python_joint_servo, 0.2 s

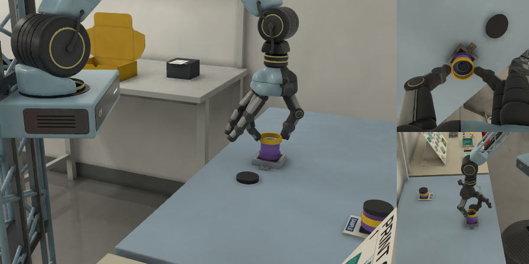R joints -48 38 -47 122 44 39 141, 587 91 86, -1 -1 -100, -98 -18 1, 52, tips 0 -39 176, 30 112 168, 0 36 178, -30 105 171. Torso joints 484. Camera 402 -1129 507, 0 94 -33, 100 1 1
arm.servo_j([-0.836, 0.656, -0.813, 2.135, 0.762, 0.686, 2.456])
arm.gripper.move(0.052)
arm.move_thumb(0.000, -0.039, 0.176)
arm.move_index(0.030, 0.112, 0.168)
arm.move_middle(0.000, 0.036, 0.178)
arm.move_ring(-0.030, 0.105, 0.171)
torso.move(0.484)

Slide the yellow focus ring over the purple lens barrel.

arm.servo_j([-0.823, 0.667, -0.797, 2.136, 0.778, 0.674, 2.442])
arm.gripper.move(0.038)
arm.move_thumb(0.000, -0.036, 0.175)
arm.move_index(0.030, 0.114, 0.166)
arm.move_middle(0.000, 0.030, 0.177)
